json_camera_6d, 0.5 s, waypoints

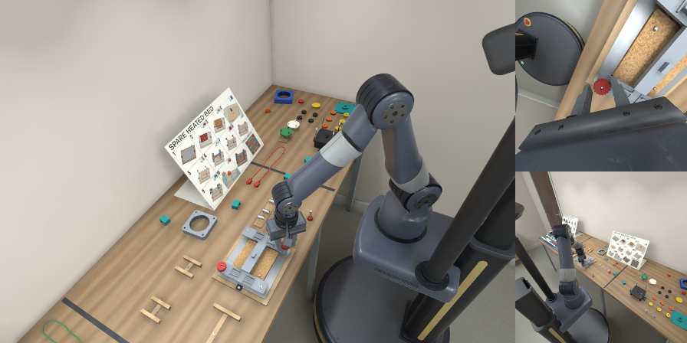R 89 229 1012, 6 72 70, -96 24 -17, 37. Base. Camera 1753, -6 -72 -70
{"arm": {"position": [0.089, 0.229, 1.012], "rotation": [0.285, 0.657, -0.698, -0.957, 0.237, -0.167], "gripper": 0.037}, "base": [0.000, 0.000, 0.000]}

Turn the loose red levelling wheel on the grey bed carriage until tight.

{"arm": {"position": [0.088, 0.229, 1.012], "rotation": [0.969, 0.131, -0.210, -0.242, 0.685, -0.687], "gripper": 0.037}, "base": [0.000, 0.000, 0.000]}
